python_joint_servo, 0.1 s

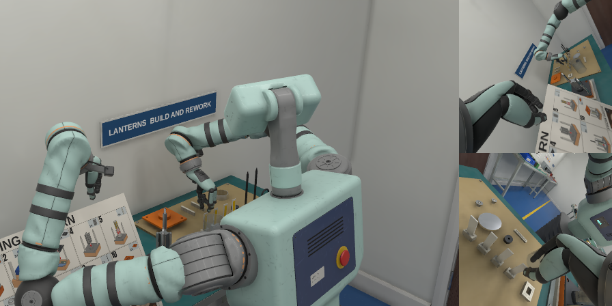R joints 98 57 -97 75 -97 125 -7, 490 -259 91, 0 0 -100, -100 6 0, 6, tips 13 25 105, 13 52 105, 5 37 62. L joints 60 52 8 123 139 -132 59, 426 200 324, 10 -14 -99, -58 80 -17, 9, tips 13 -29 105, 18 -50 105, 4 -50 106. Torso joints 201. Base. Camera -573 1013 957, 57 -73 -39, -78 -63 5
right.servo_j([1.703, 0.991, -1.694, 1.311, -1.693, 2.185, -0.122])
right.gripper.move(0.006)
right.move_thumb(0.013, 0.025, 0.105)
right.move_index(0.013, 0.052, 0.105)
right.move_middle(0.005, 0.037, 0.062)
left.servo_j([1.054, 0.906, 0.146, 2.139, 2.424, -2.305, 1.035])
left.gripper.move(0.009)
left.move_thumb(0.013, -0.029, 0.105)
left.move_index(0.018, -0.050, 0.105)
left.move_middle(0.004, -0.050, 0.106)
torso.move(0.201)
base.move(0.000, 0.000, 0.000)

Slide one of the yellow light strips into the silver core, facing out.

right.servo_j([1.678, 0.983, -1.688, 1.304, -1.691, 2.159, -0.112])
right.gripper.move(0.007)
right.move_index(0.013, 0.053, 0.106)
right.move_middle(0.005, 0.037, 0.063)
left.gripper.move(0.008)
